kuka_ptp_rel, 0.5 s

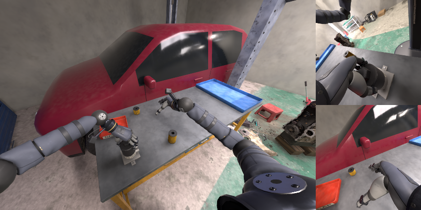R joints 31 45 -26 110 34 -61 86, 623 -229 221, 39 60 -70, 84 -54 0, 96, tips 15 -12 123, 21 106 124, 4 106 125, -13 107 122, -28 104 102. L joints 74 23 -89 77 112 -69 -73, 501 15 104, 0 1 -100, 48 88 1, 70, tips 15 -7 125, 21 -91 125, 4 -92 125, -13 -85 121, -27 -84 111. Torso joints 782. Base. Camera 131 -31 656, 73 -29 -62, -36 -93 0

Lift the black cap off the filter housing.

R: PTP_REL {A1 0.11, A2 -0.10, A3 -0.08, A4 -0.09, A5 -0.04, A6 -0.06, A7 -0.02}
L: PTP_REL {A1 2.46, A2 9.09, A3 -6.96, A4 20.48, A5 -31.49, A6 23.29, A7 65.01}
L: GRIP(54.9)
